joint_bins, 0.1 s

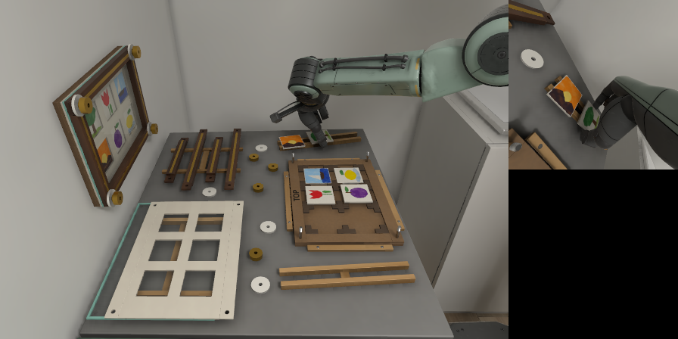R joints 37 32 45 -46 -69 52, 479 -482 809, -40 -7 -91, 13 -99 2, 35, tips 20 19 149, 19 94 150, 8 52 81, -14 50 72. Torso joints 747. Base. Camera 644 369 1306, 1 -81 -58, -100 1 -4

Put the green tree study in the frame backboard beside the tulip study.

126 121 148 132 120 123 45 128 128 128 128 128 128 128 128 128 128 128 128 128 128 128 128
